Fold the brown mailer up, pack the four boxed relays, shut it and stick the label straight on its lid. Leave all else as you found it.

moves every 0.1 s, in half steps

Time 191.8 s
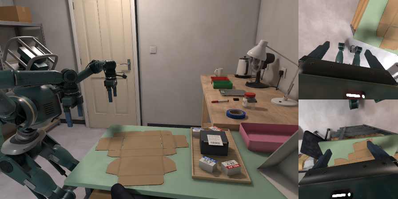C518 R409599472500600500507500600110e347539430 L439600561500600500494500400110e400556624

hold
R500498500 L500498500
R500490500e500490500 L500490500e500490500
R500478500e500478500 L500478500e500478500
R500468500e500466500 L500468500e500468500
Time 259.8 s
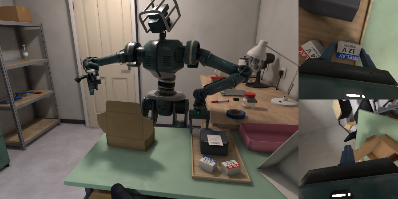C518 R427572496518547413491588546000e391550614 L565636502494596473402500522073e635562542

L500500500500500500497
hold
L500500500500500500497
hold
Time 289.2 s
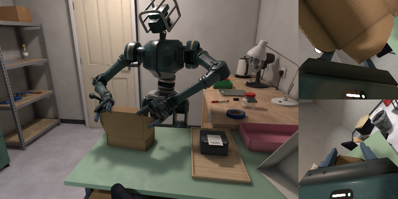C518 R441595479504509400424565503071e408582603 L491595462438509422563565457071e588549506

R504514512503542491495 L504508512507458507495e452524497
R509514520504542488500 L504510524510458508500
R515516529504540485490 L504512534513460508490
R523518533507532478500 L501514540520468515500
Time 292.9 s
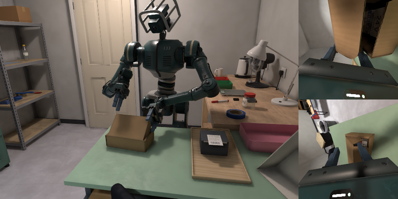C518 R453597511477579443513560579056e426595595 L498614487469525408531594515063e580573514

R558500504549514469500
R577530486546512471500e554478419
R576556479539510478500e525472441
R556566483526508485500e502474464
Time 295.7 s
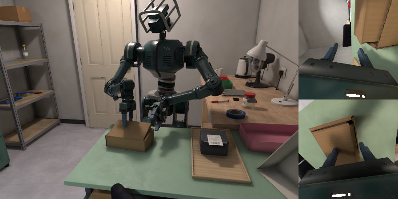C518 R468620505496599488532513594071e434587576 L505611484469526408531594516063e586571513

R507500517532500490500e508478473 L563476479e562464499
R504512512522500492500e496480483 L539486486
R502526506e496494498 L513496494
R501534504e500508507
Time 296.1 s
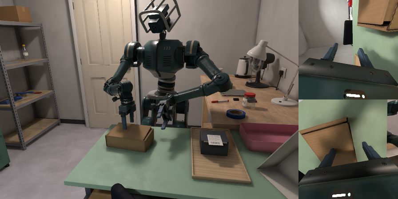C518 R469623507500600499532500595083e435584572 L511609482469526408531594516063e595566513

R501528504e502508506
R499484503e495492496
R497438499500496500460e478464481
R478428486496480501460e455440477
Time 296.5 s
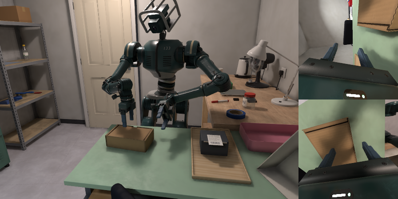C518 R468616507500600499529501596078e433582571 L512609482470526408531594516063e595566513

R456448475491464501460e450442488
R446460467488456501460
R448466467488456501460
R469478480494472502460
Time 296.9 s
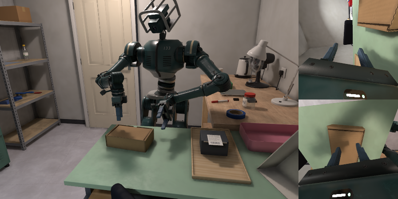C518 R457608500500600492499508600042e424572570 L511609482470526408531594516063e595566513

R488492494498490501460
R499500498500500500462
hold
hold
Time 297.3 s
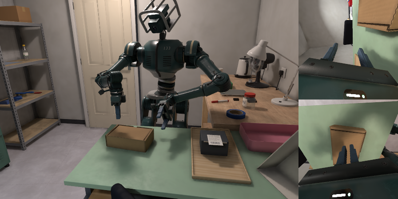C518 R457608500500600492497508600006e423571570 L511609482470526408531594516063e595566513

R501500502
Re497504499 Le502504499
hold
R500498500e498510497 L502498499e503510498
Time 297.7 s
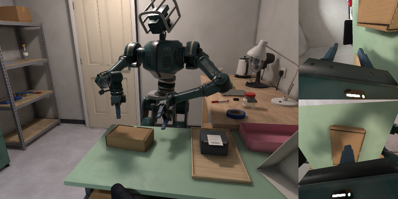C518 R457608500500600492497508600000e423571570 L512609482470526408531594516063e595567513

Re498514494 Le505514497
Re498520494 Le505520497
Re500518493 Le504518495
Re499520491 Le504520495
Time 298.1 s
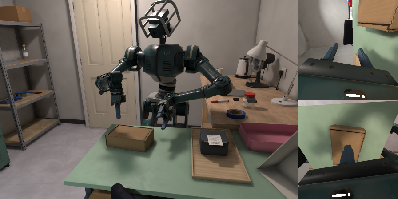C518 R457608500500600491497509600000e422575569 L512609482470526408531594516063e596570512

Re499522491 Le504522495
Re500524490 L500498500e504524495
Re500522490 Le504524495
Re500522490 Le504524495
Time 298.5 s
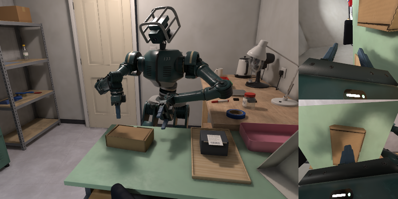C518 R457608500500600491497509600000e422580566 L511609482470526408531594516063e597575511

R502498499e500522490 L500500500e504524495
Re503522491 Le502522496
Re502520492 Le502522496
Re501518494 L500500500e502520496
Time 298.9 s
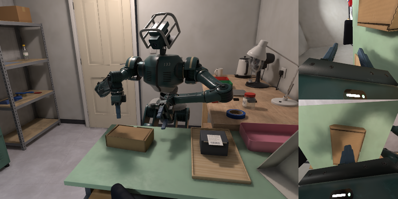C518 R457608500500600491498509600000e423584564 L512609482470526408531594516063e598580510

Re501516494 Le501518497
R500502500500498500500e502514496 L500500500e501514497
Re501512497 Le500512500
hold
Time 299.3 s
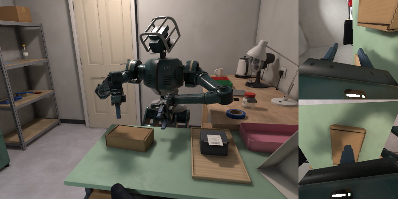C518 R457608500500600491497509600000e423587563 L512609482470526408531594516063e599583510

Re500506500 L500502500e499506498
hold
hold
hold
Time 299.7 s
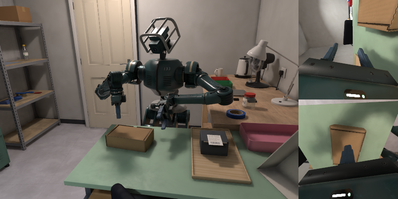C518 R457608500500600491497509600000e423588563 L512609482470526408531594516063e599584509

hold
hold
L534496472495460503461
L564490451489426505500
L550492463491440504500
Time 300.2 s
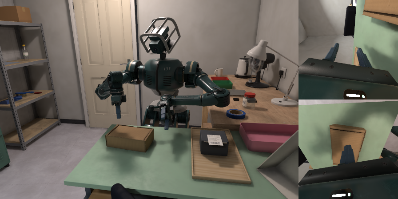C518 R457608500500600491497509600000e423588563 L518608477494522403524595520052e592587508

L526496482495468503500
L516498491497482502500
L512498492497486502500
L499498496497490502500e486532507
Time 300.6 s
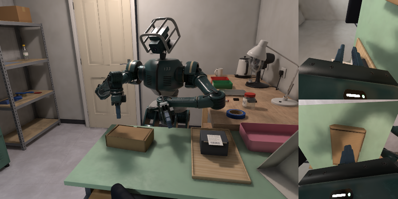C518 R457608500500600491497509600000e423588563 L522607474511519402519596521024e588589508

L495496496498490504500e489596534
L515500490498484501500e495628557
L530502487499482498500e497590546
L525500490496484498500e493540522
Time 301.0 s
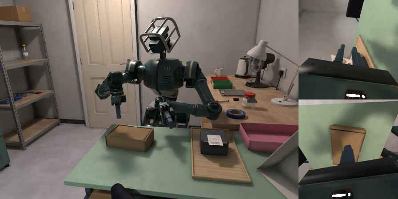C518 R457608500500600491497509600000e423588563 L525607472521518404516596522024e586608516

L513496491496486501500e486524512
L512498492497486502500e484528516
L512498492498486501500e481530518
L512498492498486501500e481528518
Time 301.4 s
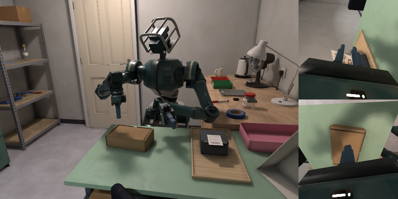C518 R457608500500600491497509600000e423588563 L528606470531516406513597521024e583614519

L520496486494474502500e464542529
L547492470489444505500e420562550
L571494458487418506500e389554550
L580502454487410506500e383520532
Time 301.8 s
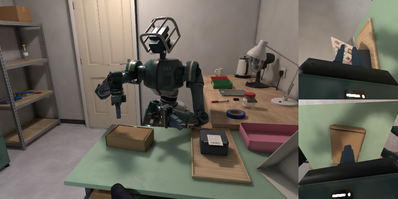C518 R457608500500600491497509600000e423588563 L537605464564513424502598518024e568624528

L578506454487416506500e394486508
L565508457489432505500e417466489
L554510463491446504500e437452475
L550510463491450504500e447436469
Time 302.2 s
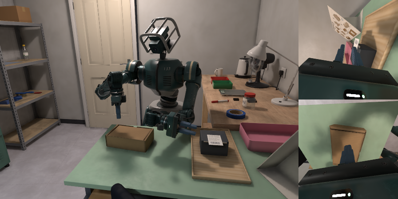C518 R457608500500600491497509600000e423588563 L551607455593511466491599508024e550619527

L542508469491458504500e453430464
L522504482494478502500e475456478
hold
hold
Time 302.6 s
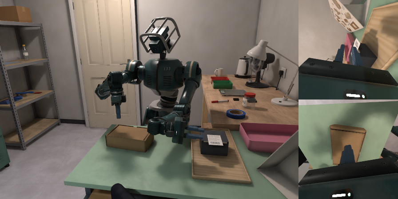C518 R457608500500600491497509600000e423588563 L557608451598511484489599502024e544609522

hold
hold
hold
L500498500
hold
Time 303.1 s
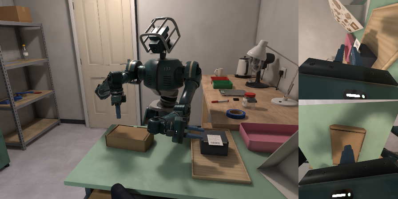C518 R457608500500600491497509600000e423588563 L557608451598512484489599502024e544609522

hold
L514530495e498510508
L529558492501502502500e500524517
L546556490501502502500e510530518
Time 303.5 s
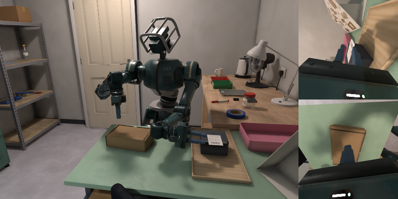C518 R457608500500600491497509600000e423588563 L561616450598512483488599503024e544612524

L556532490
L542514493
hold
hold
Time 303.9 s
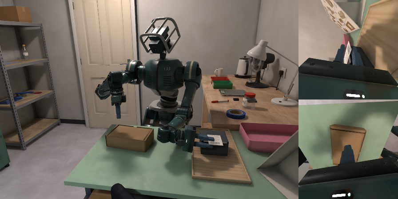C518 R457608500500600491497509600000e423588563 L568618448598512483488599502024e547615525

L498500501500500500476
hold
L500500500
hold
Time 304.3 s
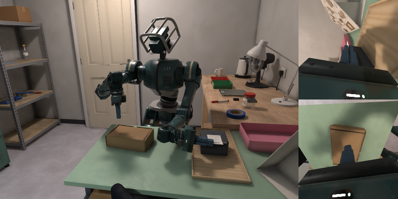C518 R457608500500600491497509600000e423588563 L568619448598512483488599502001e547615525

hold
hold
hold
hold
L500482493508502497500
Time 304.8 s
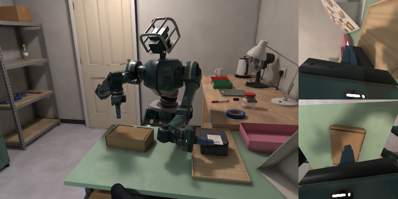C518 R457608500500600491497509600000e423588563 L568618448598512483488599502000e547615525

L497462485513502494500
L491452487505500494500
L484454494495500496500
L482454498491500497500
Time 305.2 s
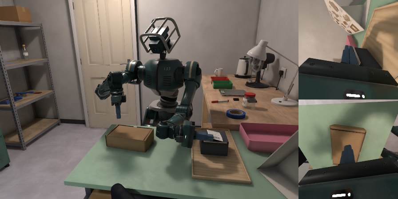C518 R457608500500600491497509600000e423588563 L566610446598509483492599506000e546611522

L480456499491504497500e482492502
L469470504492522498500e484532533
L457484512496542501500e494570562
L452490518496552501500
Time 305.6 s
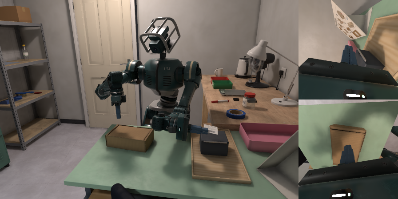C518 R457608500500600491497509600000e423588563 L559603447594508467492600502000e543617529

L440488522496562501500e523578572
L425488525494574499500e538576576
L417486528494582502500e547570579
L417488531493584505500e555560574
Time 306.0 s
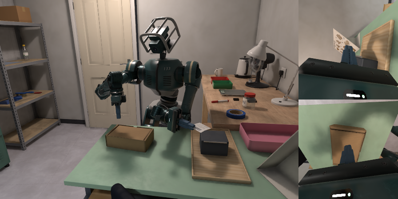C518 R457608500500600491497509600000e423588563 L544601453564507424493600502000e551633545

L421494530493586505500
L424500528493586505500
L426502529496588505500
L425500532496588505500e621508509
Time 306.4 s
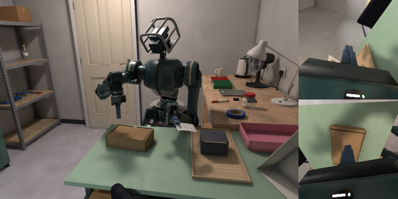C518 R457608500500600491497509600000e423588563 L527600460505505400491599505000e568642556

L425502535497588507500e637488484
L425504539499588506500e646464462
L426506544500588507500e650436446
L503498498499500503500
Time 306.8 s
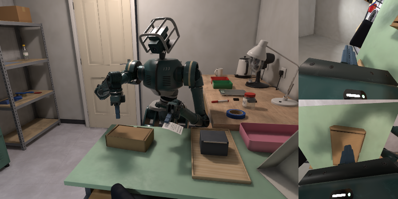C518 R456608500501600491497509600000e423588563 L517600464469504405490599507000e583641555

L502500499501502502500
hold
R504498499
hold
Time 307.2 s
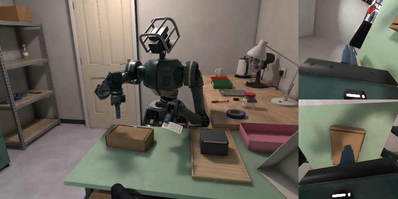C518 R457608500500600491497509600000e423588563 L516600465468504405489599508000e583641555

L503502498500500500500e493502505
Le488506511
Le483508514
hold
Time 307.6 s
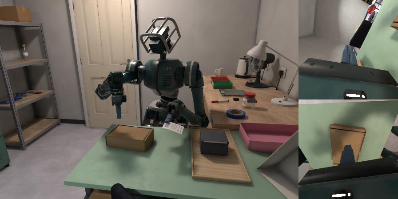C518 R458608500500600491497509600000e423588562 L517601465468504405489599508000e581642556

hold
hold
hold
hold
R500498500 L500498500
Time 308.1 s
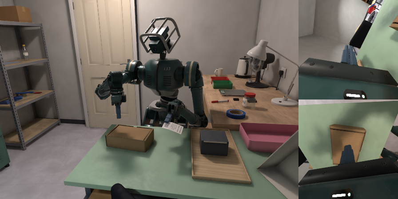C518 R457608500500600491497509600000e423588563 L517601465468504405489599508000e580642557

R500490500e500490500 L500490500e500490500
R500476500e500476500 L500476500e500474500
R500462500e500462500 L500460500e500462500
R500452500e502454499 L500450500e499456496
